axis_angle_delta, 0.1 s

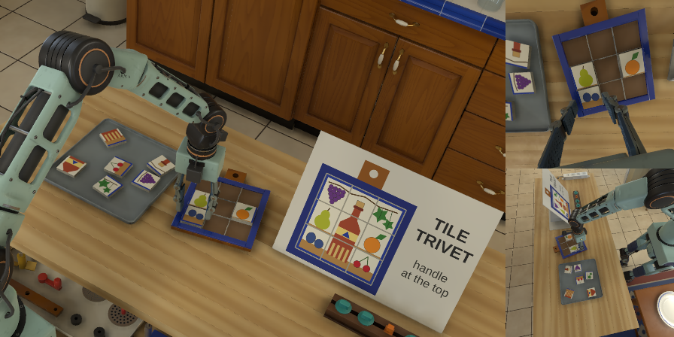R 581 -55 55, 0 0 -100, 32 -95 0, 57. Base. Camera -316 -600 1223, 65 30 -70, 54 -83 14

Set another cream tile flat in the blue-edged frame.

position: -0.3 1.5 1.5; rotation: 0.00 0.00 -1.00 1.6
base: 0.0 0.0 0.0
